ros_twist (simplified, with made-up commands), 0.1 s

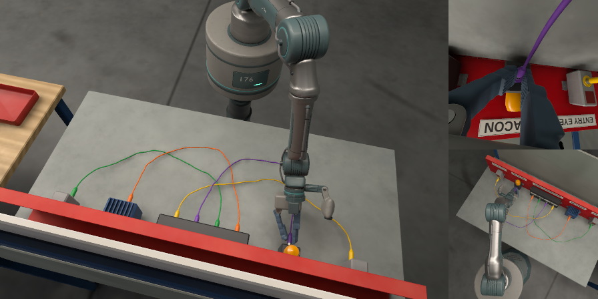R 796 56 926, 78 -8 -62, 25 95 20, 12. Base. Camera 1013 -211 1917, -50 7 -86, 10 100 2

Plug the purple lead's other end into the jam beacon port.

twist: {linear: {x: 0.019, y: -0.011, z: 0.000}, angular: {x: 0.00, y: 0.00, z: 0.00}}
gripper: {position: 0.000}
cmd_vel: {linear: {x: 0.000, y: 0.000}, angular: {z: 0.00}}
